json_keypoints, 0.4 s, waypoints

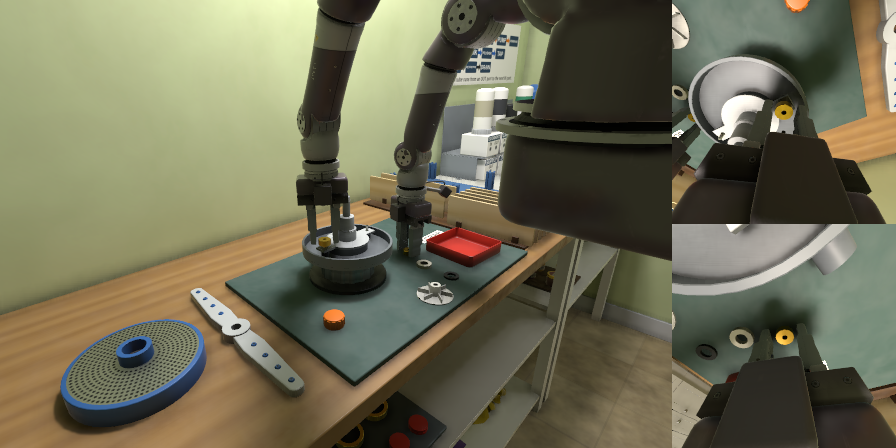R 473 -165 893, 0 0 -100, 96 -27 0, 36. L 510 65 983, -1 0 -100, 63 78 0, 33. Base. Camera -6 497 1266, 69 -62 -36, -68 -74 -3
{"right": {"points": [472.7, -165.6, 1012.7, 445.7, -157.8, 892.8, 499.8, -172.8, 892.7]}, "left": {"points": [511.0, 65.0, 1103.1, 526.6, 86.0, 983.0, 493.3, 44.6, 983.2]}, "base": [0.0, 0.0, 0.000]}

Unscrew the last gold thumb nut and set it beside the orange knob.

{"right": {"points": [472.5, -165.5, 1012.2, 445.9, -158.0, 892.1, 500.1, -172.6, 892.3]}, "left": {"points": [509.8, 64.9, 1103.1, 535.9, 69.0, 983.1, 483.2, 62.1, 983.2]}, "base": [-0.3, -0.3, 0.000]}
